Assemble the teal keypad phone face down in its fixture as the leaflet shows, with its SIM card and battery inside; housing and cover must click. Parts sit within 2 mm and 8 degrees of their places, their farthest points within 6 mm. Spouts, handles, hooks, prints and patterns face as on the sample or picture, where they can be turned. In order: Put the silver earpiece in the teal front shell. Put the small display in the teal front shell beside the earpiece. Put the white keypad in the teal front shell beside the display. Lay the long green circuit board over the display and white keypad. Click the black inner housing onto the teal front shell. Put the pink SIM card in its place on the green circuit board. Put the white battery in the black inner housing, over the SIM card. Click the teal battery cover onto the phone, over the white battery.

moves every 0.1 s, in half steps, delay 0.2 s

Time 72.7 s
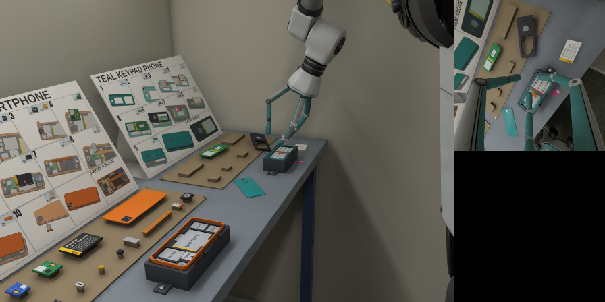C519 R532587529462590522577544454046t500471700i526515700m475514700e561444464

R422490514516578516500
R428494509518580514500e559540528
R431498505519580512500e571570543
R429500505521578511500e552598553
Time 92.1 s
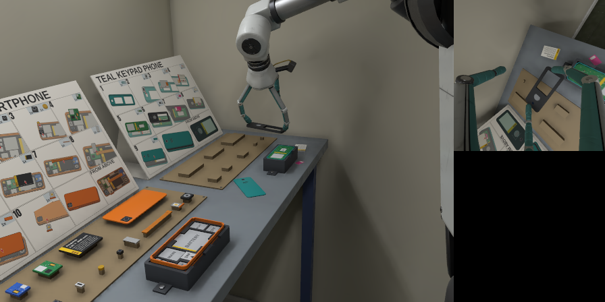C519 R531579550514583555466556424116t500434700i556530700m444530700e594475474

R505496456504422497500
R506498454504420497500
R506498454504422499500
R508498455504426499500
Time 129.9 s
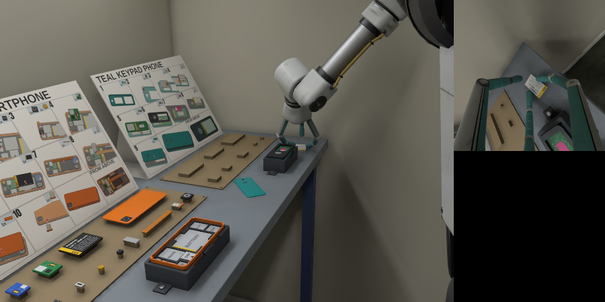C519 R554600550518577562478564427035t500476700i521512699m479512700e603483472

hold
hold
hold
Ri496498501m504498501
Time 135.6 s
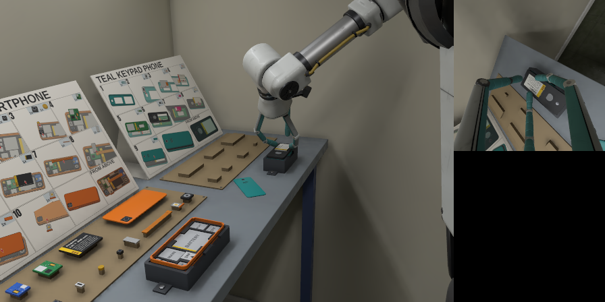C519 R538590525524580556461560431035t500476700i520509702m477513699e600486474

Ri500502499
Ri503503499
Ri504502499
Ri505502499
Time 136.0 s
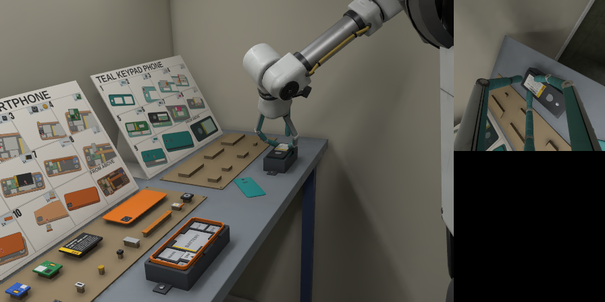C519 R538590525524580556461560431033t500476700i518510701m479513700e600486474

R500496496i503502498
R500492496i502502498
R500486496i500501499
R502478498
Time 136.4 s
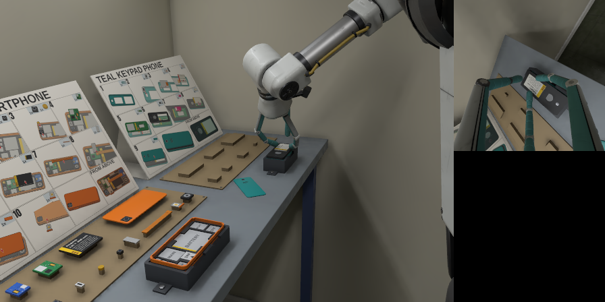C519 R538590525524580556461560431036t500476700i521511700m479513700e600486474

R502476498
R502480498
R500484498
hold
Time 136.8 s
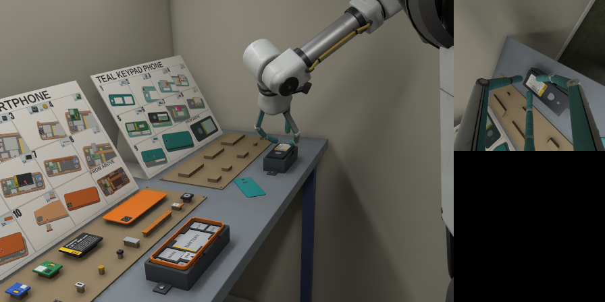C519 R538587525524580556461560431036t500476700i521512699m479513700e601485473

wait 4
R502498496
R504498497
hold
hold
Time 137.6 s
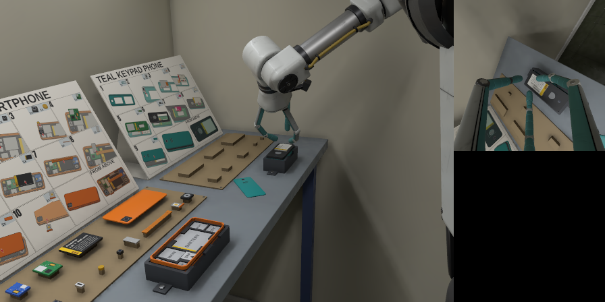C519 R538586525524580556460560431036t500476700i521512699m479513700e602485473

hold
hold
R500500498500500498500t500505500i496498501m505497500
R500504498500498496500
R498510498501498494500t500505500i496498500m505497500
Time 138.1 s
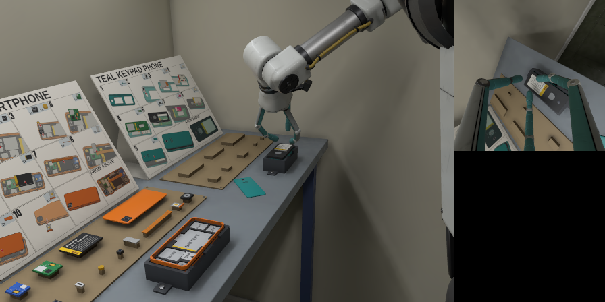C519 R538586525524580556461560431036t500476700i521512699m479513700e602485473

R496514498503496492500t500501500m501499500
R496514498503496492500t500505499i493496498m506496498
R497512496503496492500t500502500i498499500m502499500
R500508498t500503499i497498499m504498499
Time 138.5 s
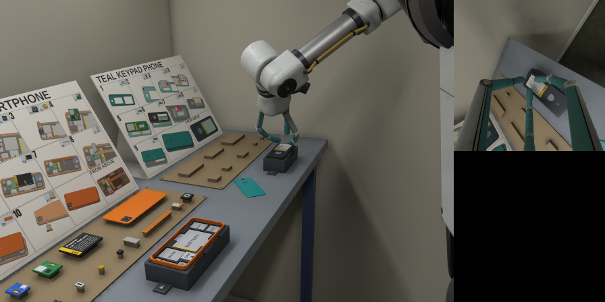C519 R538588525526578557464562431025t500482700i517510699m484509700e600486474

Rt500508498i491495497m510494497
R500506498500500498500t500500501i500500501m499500500
R500510496
R500514496t500496501i505503502
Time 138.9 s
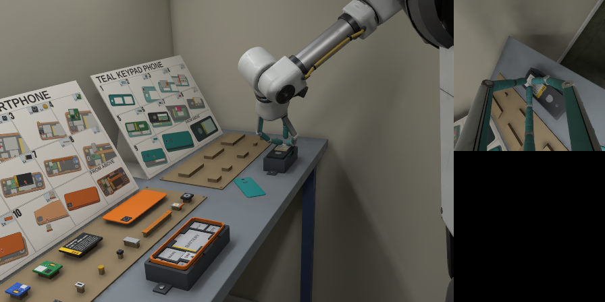C519 R538590525527577558466564431007t500489698i509505697m493504697e597488475

R502512496t500499500
R502510496m498502502
R502510498i502503501m498504502
Ri503504501
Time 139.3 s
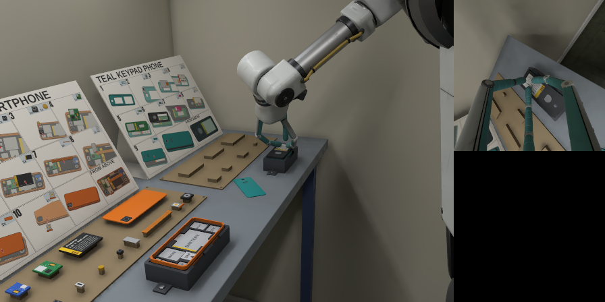C519 R537592525528577558467564431015t500485700i512505698m487505698e596488475

R502504498i503505502m498505502
R504496499i503506502m497506502
R504486499i503507502m497507503
R502480498
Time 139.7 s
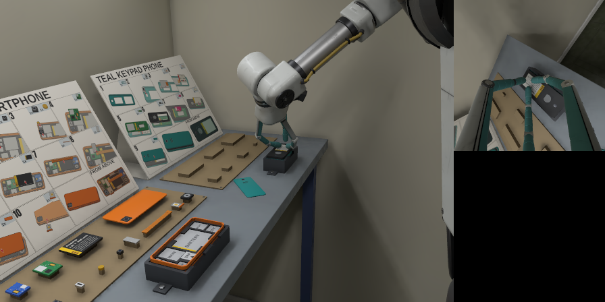C519 R537592525528577558467564431015t500485700i512505698m488505698e596489475

R502478496i504505502m497506502
R500480498i501501501
R500484498i499497500m501498499
R500488498i498497499m502496499
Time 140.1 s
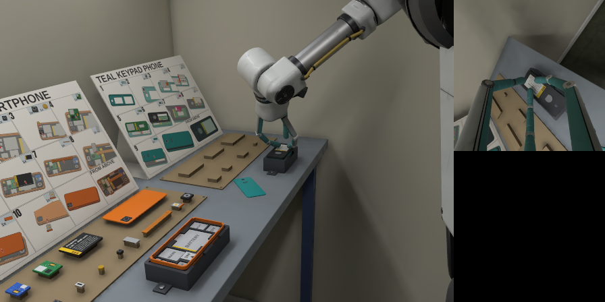C519 R538590525528577558467564431023t500485700i516511701m485512701e597488475

R500490496m502496499
Ri499499499m501498499
hold
R502496498
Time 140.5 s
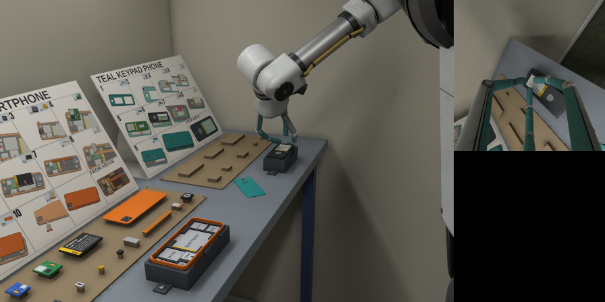C519 R538588525528577558467564431019t500485700i514509700m486508700e598487475

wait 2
R494490487500512500500t500495500i505502500m495503500
R485484478500526500500t500489500i510505500m490506500
R470484466500546500500t500485500i513507500m487508500
R465486459500562500500
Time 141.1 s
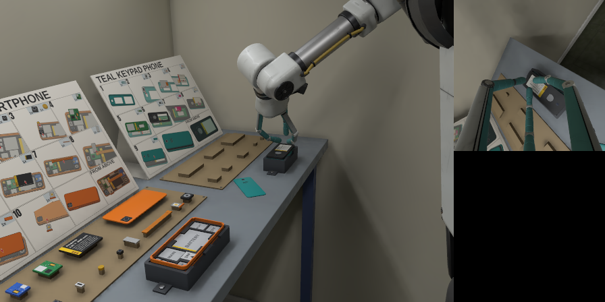C519 R537587524529577557465564432024t500481700i516509699m484509700e596488475

R461490455500572500500i505503500
R463492455500578500500
R467494458498578500500
R469494462498578500500
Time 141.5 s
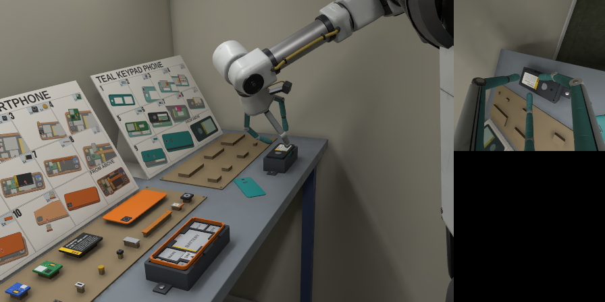C519 R533586518544577546446564445050t500468700i527515699m473516700e587495478

R470494464500578502500
R472496466500578502500
R476496467500578502500e439518500
R476496467500576502500
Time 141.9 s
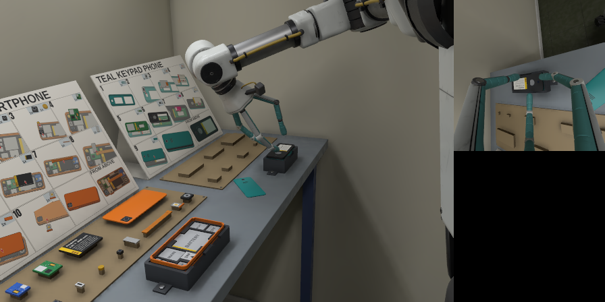C519 R528585509561578517425563478051t500468700i528516699m473516700e571503480

R476496467500576500500
R476498467500576500500
R478500467500578500500
R478502467502578502500
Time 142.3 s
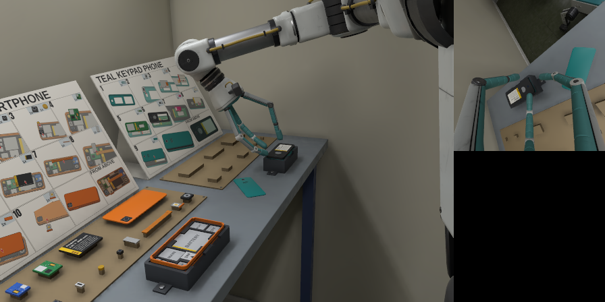C519 R524585502562578489423563513051t500468700i528516699m473516700e563505479

R478502465502578502500
R478504463502578502500
R477508461502578502500
R477512461500576502500
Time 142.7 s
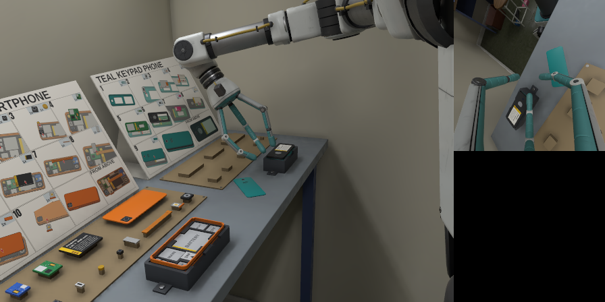C519 R519586495550578464436562546051t500468700i528516699m473516700e563505479

R477522461500576502500
R478532463500572500500
R485532472502556500500
R492526483500538500500
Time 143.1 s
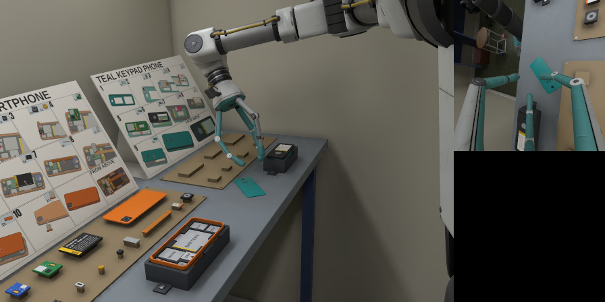C519 R514589489532579448458562567051t500468700i528516699m473516700e566504480

R497514492500520502500
R500506496
hold
hold
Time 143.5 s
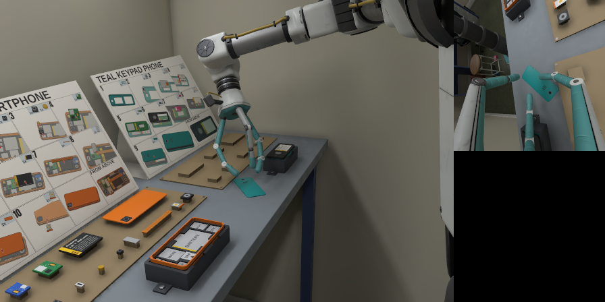C519 R510594485518579441478562575051t500468700i528516699m473516700e571503480

hold
R504510486498500500500
R505524478496500498500
R505530478494500497500
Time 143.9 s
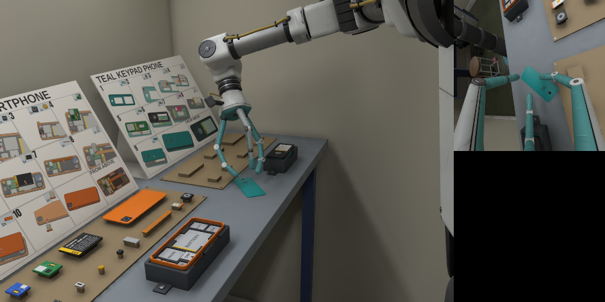C519 R511594485517579441478562576051t500468700i528516699m473516700e571502480

R504526484
R503518492
R503512494
hold
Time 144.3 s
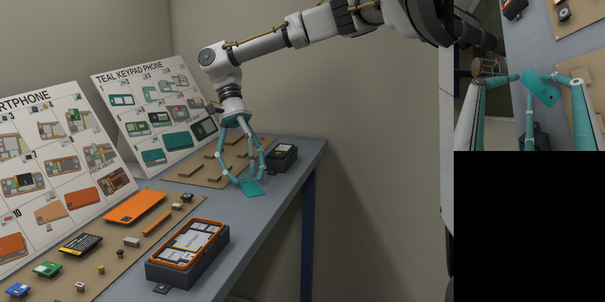C519 R511598482517577439479564574051t500468700i528516699m473516700e570504480

hold
hold
Ri494497500m498501500
Ri495498501m505497501
Ri495498501
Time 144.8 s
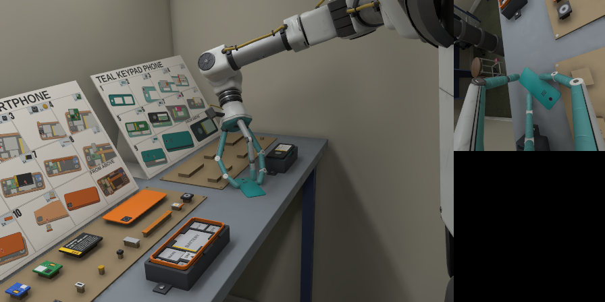C519 R511600482518577438479564574050t500468700i528515699m473516699e569505480

Ri494498501
Ri492498500
hold
Ri493500499
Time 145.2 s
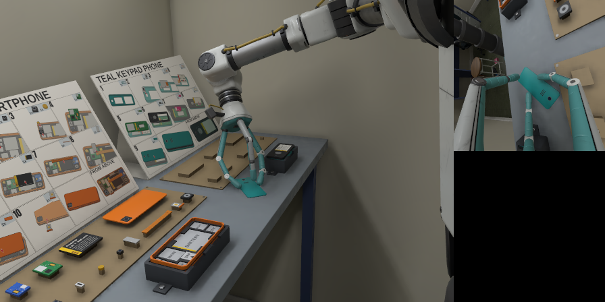C519 R511600482518577438479564574047t500468700i525513701m474513701e569505480

Rm506500499
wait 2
R502488498
R502474500500494500500
R502450502500474500500
R503434504500456500500
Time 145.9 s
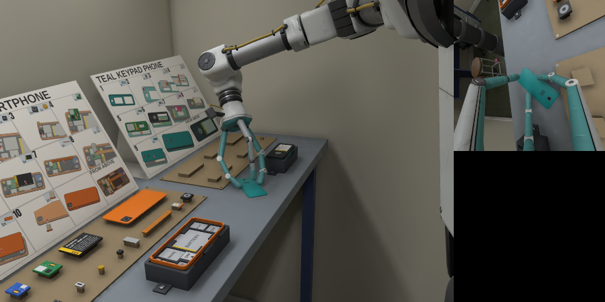C519 R511600482518577438479564574047t500468700i524513702m473513701e569505480

R501444504500460500500
R502466502500476500500
hold
hold
